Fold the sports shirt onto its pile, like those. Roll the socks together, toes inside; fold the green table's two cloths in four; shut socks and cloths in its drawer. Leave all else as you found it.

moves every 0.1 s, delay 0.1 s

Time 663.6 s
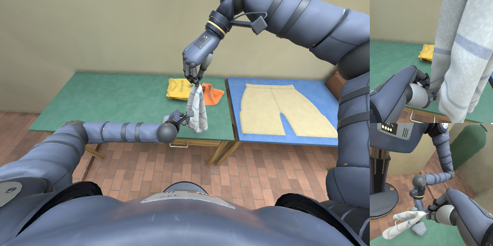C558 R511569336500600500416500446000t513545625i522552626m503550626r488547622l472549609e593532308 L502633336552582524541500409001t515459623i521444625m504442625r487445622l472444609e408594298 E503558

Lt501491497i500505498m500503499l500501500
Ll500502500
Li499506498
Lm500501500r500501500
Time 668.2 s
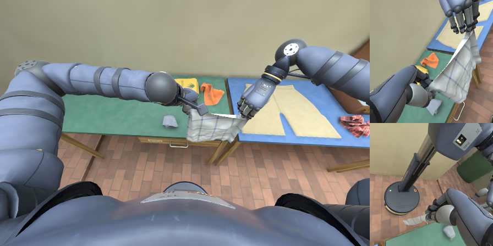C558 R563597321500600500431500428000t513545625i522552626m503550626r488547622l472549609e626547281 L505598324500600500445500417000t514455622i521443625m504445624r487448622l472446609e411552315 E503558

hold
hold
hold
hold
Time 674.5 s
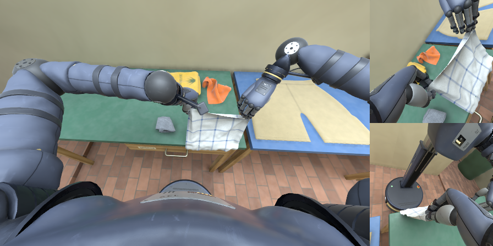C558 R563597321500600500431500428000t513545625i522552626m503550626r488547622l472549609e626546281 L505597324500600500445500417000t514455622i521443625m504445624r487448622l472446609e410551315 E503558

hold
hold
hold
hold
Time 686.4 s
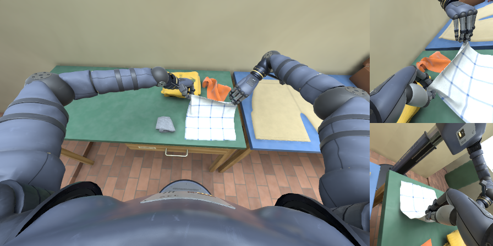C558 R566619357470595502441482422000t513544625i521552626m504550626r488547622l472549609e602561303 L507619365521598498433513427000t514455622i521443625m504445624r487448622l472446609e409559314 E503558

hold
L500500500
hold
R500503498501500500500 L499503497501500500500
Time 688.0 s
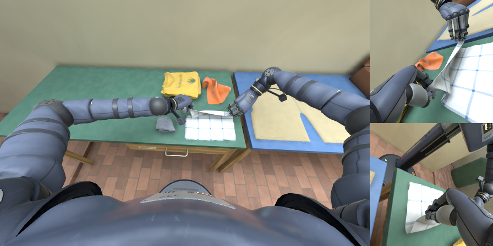C558 R565629345472594518440497420000t513544625i522552626m503550626r488547622l472549609e618563290 L505629349519596522433528432000t514455622i521443625m504445624r487448622l472446609e402576305 E503558

R499505487504500499500 L499506483506500501500
R499505487504500499500 L499506483506500502500
R498505487503500499500 L499506484506499502500e499510494
R499506487503500499500 L499507484505499501500
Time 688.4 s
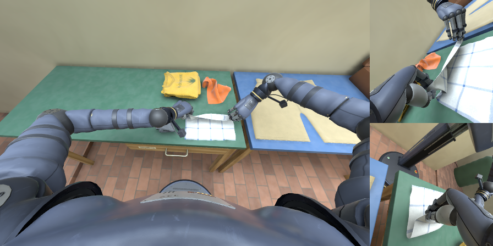C558 R564631340474594523440503420000t513544625i522552626m503550626r488547622l472549609e622563285 L505631342516594530432533434000t514455622i521443625m504445624r487448622l472446609e400582301 E503558

R499507486504499498500 L499507485505499501500
R498507485505499498500e508496490 L499508484505499502500
R498507485504498498500 L499508484505499502500
R499507485504498497500 L499508484504499502500
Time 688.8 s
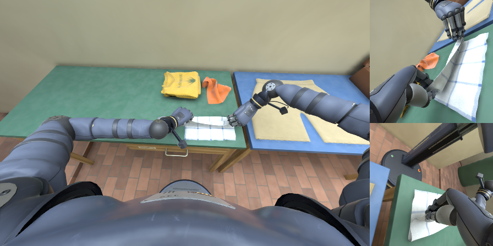C558 R564634334476593528441509420000t513544625i522552626m503550626r488547622l472549609e626562280 L504634336514592538433537436000t514455622i521443625m504445624r487448622l472446609e400587298 E503558

R499507485504498497500 L499508485504499502500
R499507485504498498500 L500507484505500502500
R499507485504499498500 L500507484505499502500
R499507485504499497500 L500508485505499502500
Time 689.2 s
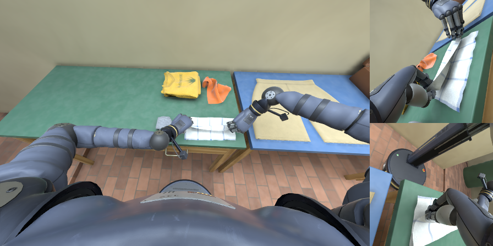C558 R563637328479592533444516419000t513544625i522552626m503550626r488547622l472549609e628562275 L504637330511589544432539438000t514455622i521443625m504445624r487448622l472446609e401592294 E503558

R499507485504498497500 L500508484505499502500e504510493
R499506488503498498500 L499506488
L499503494502500501500
hold
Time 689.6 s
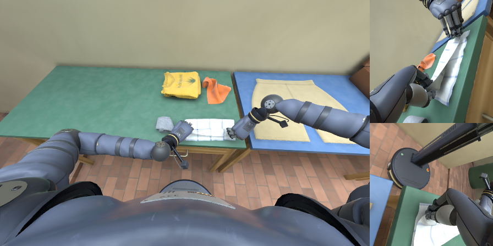C558 R563640322481591537446522419000t513544625i522552626m503550626r488547622l472549609e630562272 L503640324509587549432541439000t514455622i521443625m504445624r487448622l472446609e402597291 E503558

hold
hold
R500499499t503515494i499490496m501494497r500501500l500501500 L500499500t502495498m500501500
Rt502506497i499496498m501500498r500506500l499505500 Lt501501500i500502499m500499500r500497500l500497500
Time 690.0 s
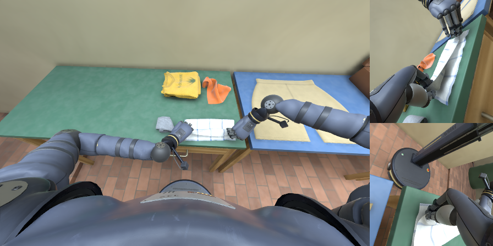C558 R563640322481591537446522419000t513544625i522552626m503550626r488547622l472549609e630562271 L503640324508587549432541439000t514455622i521443625m504445624r487448622l472446609e402597291 E503558

R500500499t502495499i499505500m500506499r500510500l499507500 Lt501508502i500498500m500496501r500493500l500494500
Rt502491499i499509500m500508499r500508499l500508500 Lt501511503i500497501r500492500l500493500
Rt502490499i499507499m500508499r500508500 Lt501511503i500497501
Rt501492500m500504500r500504500l500505500 Lt500506501
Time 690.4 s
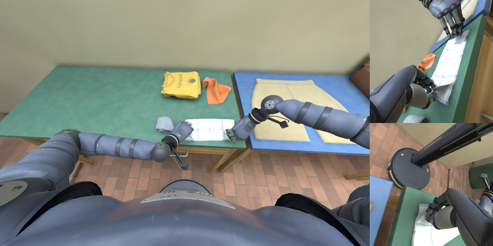C558 R563640322481591537446522419003t515539624i521557626m504556625r488555621l472557609e631562271 L503640324508587549432541439007t515463624i521441625m504442625r487441622l472440609e402597291 E503558

Rt500497500i500500499l500503500 Lt500501500
Ri500499500
Rt500499500i500502500m500502500r500503500l501504500 Lt500502500i500498500m500497500r500498500l500497500
Ri500502501 L499500499
R500499499
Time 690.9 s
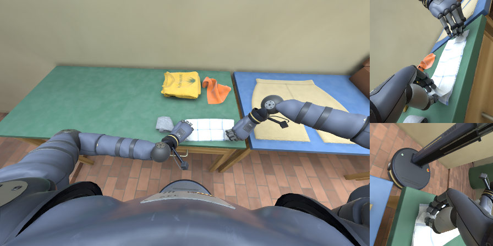C558 R563640322481591537446522419010t515534624i521559625m504559625r488559621l472561609e631562271 L503640324508587549432541439011t515466624i521440626m504441625r487439622l472438609e402597291 E503558

Rl500501500
Rt500497500i500503500m500503500r500503500l500503500 Lt500503500i500497500m500497500r500497500l501497500
L500500499t500502500
Lt500502500l500498500
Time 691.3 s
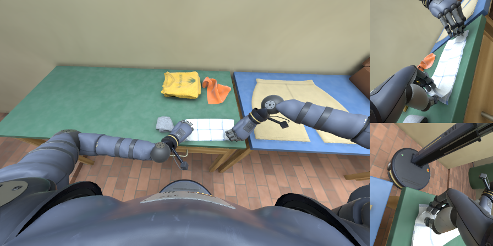C558 R563640322481591537446522419014t515533624i521561626m504562625r488562621l473564609e631561271 L503640324508586550432541439016t515469624i521438626m504438625r487437622l472435609e402597291 E503558

R500500499
Rt500497500i500503500m500503500r500503500l500503500 Lt500503500i500497500m500497500r500497500l500497500
R501500499 L499499499
Ri500502500 Ll500498500
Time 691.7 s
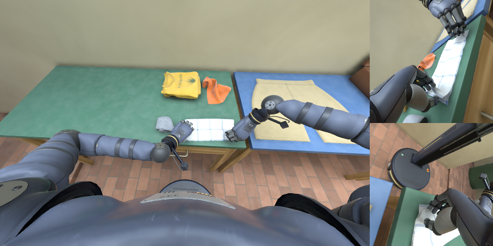C558 R563640322481591537446522419020t515530624i521564626m504564625r488565622l473567609e631561271 L503640324508587549432541439021t515471624i521435626m504435625r487434622l472433609e402597291 E503558

hold
Rt500497500i500503500m500503500r500503500l500503500 Lt500503500i500497500m500498500r500498500l500498500
R500499499 L500500499
Ri500502500l500502500 Li500498500l500498500
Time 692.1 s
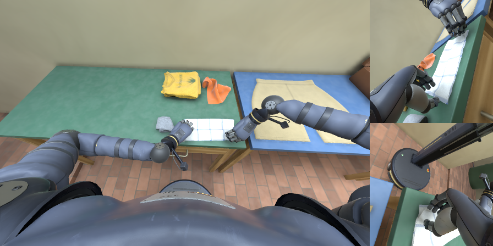C558 R563640322481591537446522419025t515527624i521567626m504567625r488567622l473570609e631561271 L503640323508587549432541439026t515474624i521433626m504432625r487432622l472430609e402597291 E503558

hold
Rt500497501i500503500m500503500r500503500l500503500 Lt500503500i500498500m500497500r500497500l500497500
R500500499 L499499499
Rt500497500i500502500r500502500
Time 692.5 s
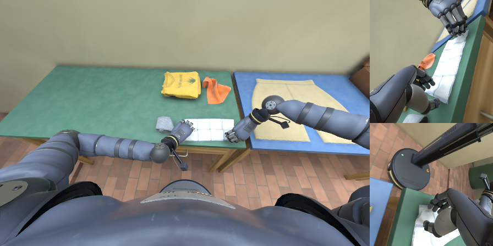C558 R563639321481591537446522419032t515524624i521570626m504571625r488571622l473573609e631561271 L503640323508587549432541439032t515477624i521430626m504430625r487429622l472427609e401597290 E503558

hold
Rt500497500i500503500m500502500r500503500l500503500 Lt500503500i500497500m500497500r500497500l500497500
hold
R500500499 L500500499
hold
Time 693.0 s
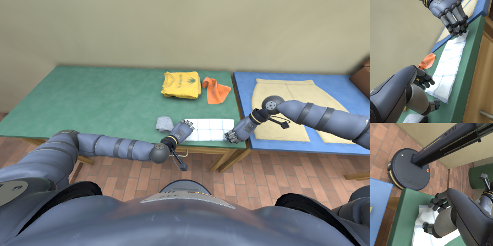C558 R563639321481591537446522419038t515520625i521574626m504573625r488574622l473576609e631561270 L503639323508587549432541439038t515480624i521427626m504426625r487426622l472424609e401597290 E503558

hold
hold
R495499502493501498500 L499497500
R490499504486502496500 L499494499
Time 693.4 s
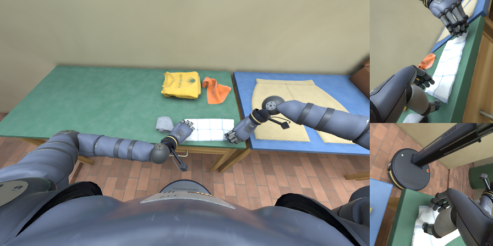C558 R564639321481591537446522419039t515520625i521575626m504574625r488575622l473577609e631561270 L503639323508586550432541439040t515481624i521426626m504425625r487425622l472423609e401597290 E503558

R487499506484502495500 L499493499
R487500505484501495500 L498493499
R491502502485501495500 L498492498
R494503499486500496500 L499490497
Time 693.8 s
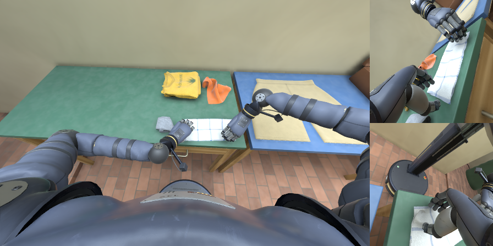C558 R559639322488598517445508417039t515520625i521575626m504574625r488575622l473577609e624563281 L502637322508587549432541439040t515481624i521426626m504425625r487425622l472423609e401596290 E503558

R496504498487500496500e484503519 L499489497
R497504497488500496500 L499490497499500499500
R500503496492500497500 L497492497496498496500
R503502493497500499500 L495493496493496492500
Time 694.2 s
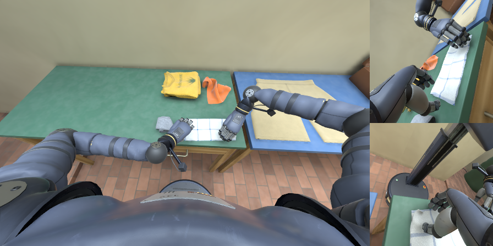C558 R557641320494600498445495416039t515520625i521575626m504574625r488575622l473577609e617565290 L502632321509587549432541439040t515481624i521426626m504425625r487425622l472423609e400595291 E503558

R504501491 L495493496492496490500e489495494
R505500491 L496494495492496490500e489494495
R504500492 L495494496492496490500e489495493
R504501492 L495495497492496491500
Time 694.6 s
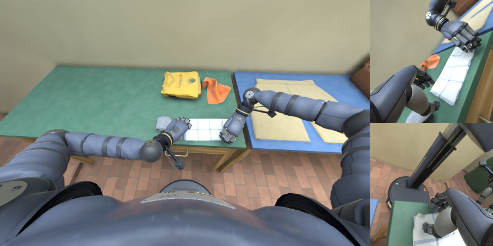C558 R559641317495600495445493417039t515520625i521575626m504574625r488575622l473577609e618565288 L500629319518590540441543431040t515481624i521426626m504425625r487425622l472423609e396593289 E503558

R505501491 L496495497494496495500
R506500491 L498495496496495500500
R506500490 L499496496496494502500
R506500490 L499496496496494502500
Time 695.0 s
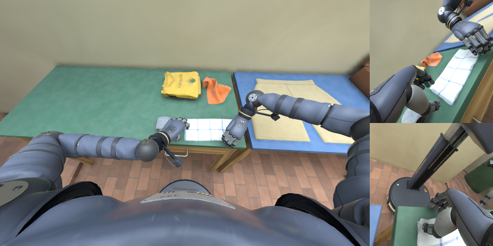C558 R561642314495600495445493417039t515520625i521575626m504574625r488575622l473577609e621565285 L499627317522592533449540424040t515481624i521426626m504425625r487425622l472423609e394593287 E503558

R505500490 L499495497497495502500
R505499491t500499500m500501500 L498496497497495502500
R504495493500503499500 L498497496497495502500
R502491495500505499500t500498500i500501500m500502500r500501500l500501500 L498498495497496502500
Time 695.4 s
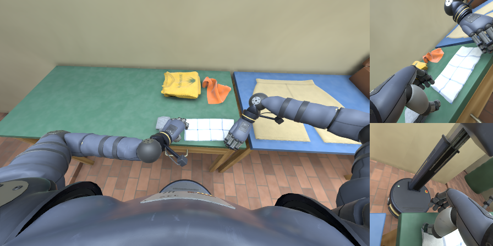C558 R563642309495600495445493417040t515520625i521575626m504574625r488575622l473577609e624564282 L498626316517594530455535418040t515481624i521426626m504425625r487425622l472423609e397595289 E503558

R502488497501506499500 L498499495497496502500
R502488498501506499500t500498500i500502500m500502500r500502500l500502500 L499499495497496502500
R502488497501506499500 L499499496498496501500
R501489497501506499500t501498500i500502500m500502500r500502500l500502500 L498499496498496501500
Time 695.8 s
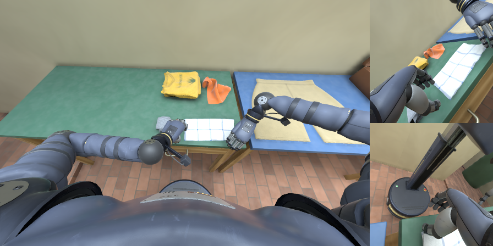C558 R564637308496600497438495421043t514518625i521576626m504576625r487576622l473578609e627562278 L497625314513596527459530414040t515481624i521426626m504425625r487425622l472423609e400597290 E503558

R502489497501506498500 L498499495497496501500
R502488497501505498500t500498500i500502500r500502500l500502500e506491492 L498498495497496502500
R502488497501505499500e505491493 L498499496497496502500
R501488497501506499500t500498500i500502500m500502500r500502500l500502500 L498499496497497501500
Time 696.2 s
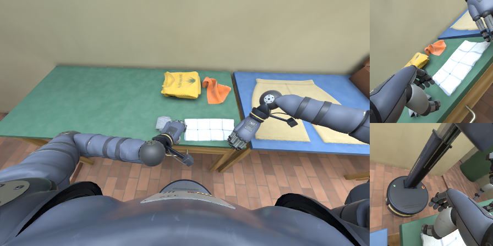C558 R565632307498600499432498427047t515516625i521578626m504578625r487578622l473580609e630559274 L496625312510597524464526410040t515481624i521426626m504425625r487425622l472423609e403599290 E503558

R502489497500506499500 L498499496497497501500
R501489497500505499500 L498498496497496502500
R501493498500504499500
hold
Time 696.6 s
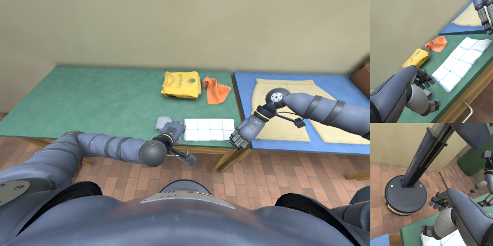C558 R566627305500600499426499433050t515515625i521579626m504580625r487580622l473582609e632556270 L495624310507598520468521407040t515481624i521426626m504425625r487425622l472423609e406600291 E503558

hold
hold
B499500503
B495500514
L500500499 B489500529
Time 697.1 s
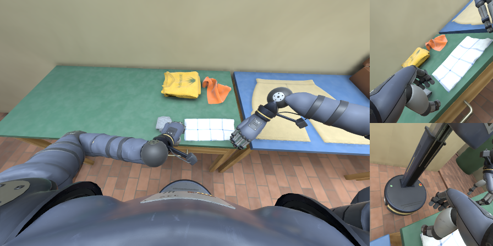C558 R566627305500600499425500434050t515515625i521579626m504580625r487580622l473582609e632556269 L495624310506598519469520407040t515481624i521426626m504425625r487425622l472423609e406600291 E503558

R498499500 B483499544
R498499499501499500500 L498499498 B479499555
R498499499 B476499564
L499500500 B474498570
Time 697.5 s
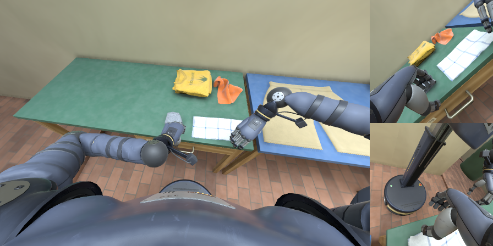C558 R566627306500600500425500433050t515514625i521579626m504580625r487580622l473582609e632556270 L495624309506598519469520407040t515481624i521426626m504425625r487425622l472423609e406600291 E503558

B472498575
L499500499 B472498573
B473498568
B476499562
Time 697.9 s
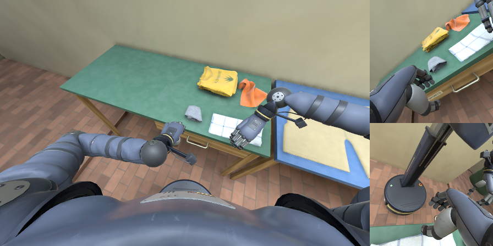C558 R566627305500600500426500433050t515514625i521579626m504580625r487580622l473582609e632556270 L495624309506598519469520407040t515481624i521426626m504425625r487425622l472423609e406600291 E503558

B480499552
L502500501 B485499540
B491499526
B496500509
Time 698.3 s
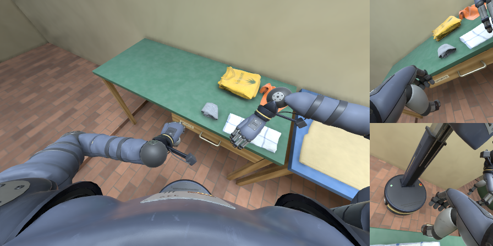C558 R566627306500600500426500433050t515514625i521579626m504580625r487580622l473582609e632556270 L495624310506598519469520407040t515481624i521426626m504425625r487425622l472423609e406600291 E503558

R502501500 B496500493
B493500478
R502500498500501500500 L502500499 B487500464
B482500451
